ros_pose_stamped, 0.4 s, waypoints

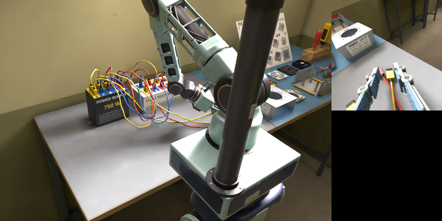R 273 -276 53, -43 -73 -53, -86 50 0, 34. Base. Camera -370 523 717, 67 -49 -55, -56 -82 4
pose: {position: {x: 0.2728, y: -0.2764, z: 0.0526}, orientation: {x: 0.436, y: -0.757, z: 0.241, w: 0.422}}
gripper: {position: 0.0344}
base: {forward: 0.0000, left: 0.0000, turn_left: 0.000}

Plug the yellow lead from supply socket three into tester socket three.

pose: {position: {x: 0.2700, y: -0.2770, z: 0.0446}, orientation: {x: 0.430, y: -0.754, z: 0.245, w: 0.432}}
base: {forward: 0.0001, left: 0.0001, turn_left: 0.000}
